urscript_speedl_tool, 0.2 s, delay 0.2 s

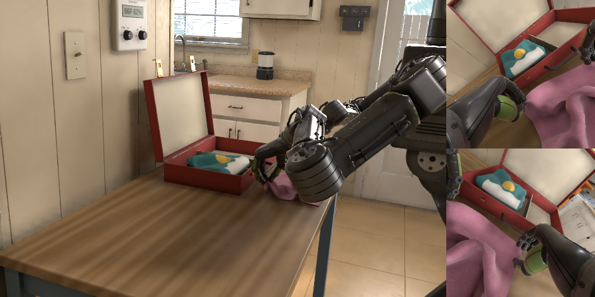R 239 425 1309, -8 100 -5, -90 -5 43, 26, tips 15 26 124, 21 67 126, 4 67 125, -13 68 122, -28 70 109. L 148 404 1136, 2 99 10, 88 3 -47, 0, tips 16 -42 122, 21 -57 124, 4 -58 125, -12 -54 121, -27 -56 109. Base. Camera 461, 1 27 96, 100 -4 0

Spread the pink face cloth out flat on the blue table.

speedl(in_tool([0.001, 0.005, 0.013, -0.03, -0.01, -0.04]), a=5) # right
rq_move(160) # right
set_thumb([0.000, 0.000, 0.000]) # right
set_index([0.000, 0.000, 0.000]) # right
set_middle([0.000, 0.000, 0.000]) # right
set_ring([0.000, 0.000, 0.000]) # right
set_little([0.000, 0.000, 0.000]) # right
speedl(in_tool([0.000, 0.000, 0.000, 0.00, 0.00, 0.00]), a=5) # left
rq_move(255) # left
set_thumb([0.000, 0.000, 0.000]) # left
set_index([0.000, 0.000, 0.000]) # left
set_middle([0.000, 0.000, 0.000]) # left
set_ring([0.000, 0.000, 0.000]) # left
set_little([0.000, 0.000, 0.000]) # left
set_base([0.000, 0.000, 0.00])
